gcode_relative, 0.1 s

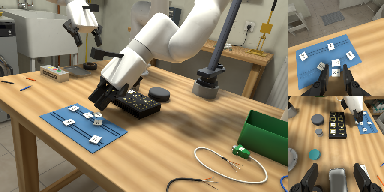R 302 -382 142, 7 64 -77, 100 -8 3, 80. L 466 -116 55, 61 -20 -77, -31 -95 0, 33. Camera 819 267 304, -75 -52 -40, -61 77 15

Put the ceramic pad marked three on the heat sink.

T2 G91 G1 X0.6 Y0.0 Z-3.9
